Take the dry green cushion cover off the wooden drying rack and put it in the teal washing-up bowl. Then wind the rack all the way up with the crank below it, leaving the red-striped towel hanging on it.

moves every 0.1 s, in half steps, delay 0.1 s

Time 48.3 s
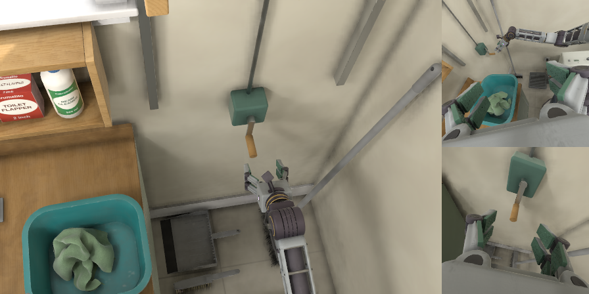C564 R549830389484555582598502518079e573826246 L435752273571557542550502414112e327793249

done
